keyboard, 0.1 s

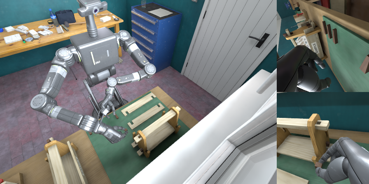R -69 736 335, 49 71 51, 63 11 -77, 2, tips 15 32 124, 17 54 126, 7 45 63, -10 43 56, -22 42 50. L -174 779 470, 50 45 -74, 86 -13 50, 14, tips 15 -27 125, 15 -68 126, 7 -44 74, -10 -40 66, -22 -40 59. Base. Camera 880, 1 75 66, 100 -1 0

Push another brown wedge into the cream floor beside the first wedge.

R> d7 f6 s8 k6 e1 l3 x2 L> a22 f7 i4 q1 j4 x1
